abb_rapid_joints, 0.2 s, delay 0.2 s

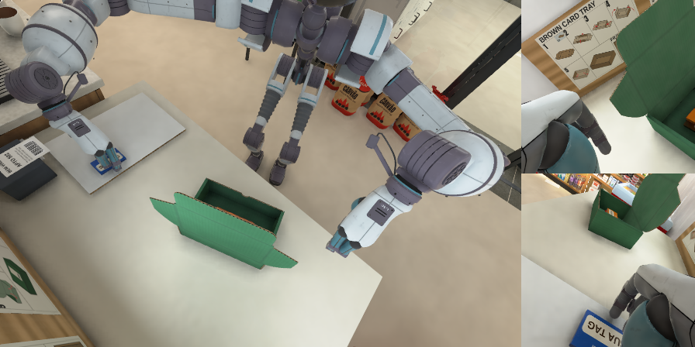R joints 127 72 -91 91 120 -67 -57, 736 -429 29, 0 0 -100, 36 93 0, 43, tips 20 15 150, 22 101 151, 9 54 93. L joints 117 57 -57 109 74 -83 30, 766 251 197, 0 -1 -100, -95 31 -1, 19, tips 21 -31 153, 23 -85 155, 9 -54 93. Torso joints 269. Base. Camera 1017 53 740, -52 -4 -85, -33 93 16
T_ROB_R: MoveAbsJ [127.3,71.6,-91.5,90.6,120.3,-66.8,-56.6], vmax, fine, tool0;
T_ROB_R: g_MoveTo 42.9;
T_ROB_R: Set_thumb [20.4,14.5,150.1];
T_ROB_R: Set_index [21.6,101.5,151.1];
T_ROB_R: Set_middle [8.8,54.2,93.1];
T_ROB_L: MoveAbsJ [117.1,57.2,-56.9,109.2,74.2,-82.9,30.3], vmax, fine, tool0;
T_ROB_L: g_MoveTo 18.8;
T_ROB_L: Set_thumb [21.3,-30.5,153.2];
T_ROB_L: Set_index [22.6,-85.5,154.6];
T_ROB_L: Set_middle [8.7,-53.9,92.9];
Set_torso [269.3];
Set_base [0.0,0.0,0.0];

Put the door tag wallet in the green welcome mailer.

T_ROB_R: MoveAbsJ [126.7,71.6,-91.5,90.5,120.2,-66.2,-56.9], vmax, fine, tool0;
T_ROB_R: g_MoveTo 43.7;
T_ROB_R: Set_thumb [21.9,14.3,148.5];
T_ROB_R: Set_index [21.5,100.2,147.9];
T_ROB_R: Set_middle [8.8,54.2,93.3];
T_ROB_L: MoveAbsJ [117.1,57.2,-57.0,109.1,74.2,-82.9,30.3], vmax, fine, tool0;
T_ROB_L: Set_thumb [21.4,-30.5,153.2];
T_ROB_L: Set_index [22.7,-85.4,154.9];
T_ROB_L: Set_middle [8.6,-54.0,92.3];
Set_base [-0.1,-0.1,0.0];
